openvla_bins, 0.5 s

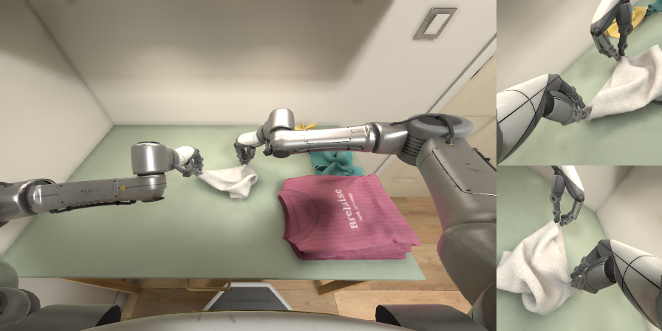R -14 -20 696, -4 64 77, -91 -34 23, 0, tips 17 43 135, 25 56 136, 3 54 135, -11 51 131. L -197 22 652, 2 60 80, -24 78 -58, 0, tips 18 -49 134, 25 -67 134, 7 -62 136, -11 -59 131. Base. Head 0 49. Camera 1326, 0 -66 -75

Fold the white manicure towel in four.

143 120 106 132 144 159 0 128 128 128 128 128 128 128 128 128 128 128 128 125 114 120 132 121 119 0 128 128 128 128 128 128 128 128 128 128 128 128 128 128 128 128 128
